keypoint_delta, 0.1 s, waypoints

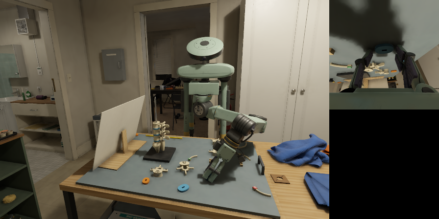R 170 458 710, -53 85 1, -20 -11 -97, 60. Base. Camera 1355, -1 24 97, 100 4 0

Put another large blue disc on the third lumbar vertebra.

R500500499494497481503503522 B501500500
